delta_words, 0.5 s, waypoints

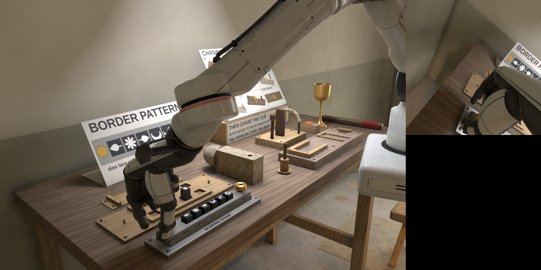R -107 356 582, 1 100 0, -72 0 69, 22, tips 22 36 177, 22 97 178, 9 62 105, -14 57 93, -31 56 84. Base. Camera 413, -1 29 96, 100 3 0

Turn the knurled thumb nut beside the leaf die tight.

R right 52 up 1 away 30 tipaway 0 close 1t499500500i500499500m500500500r500500500l500500500 B500500500
